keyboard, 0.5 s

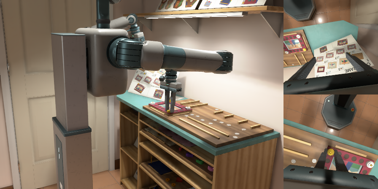R 169 472 1494, 0 100 -1, -64 0 77, 29. L 2 210 1917, 26 95 14, -49 0 87, 128. Base. Camera 524, 0 25 97, 100 -2 0

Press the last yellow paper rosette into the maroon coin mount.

R> r4 w1 z15 L> d1 f1 w1
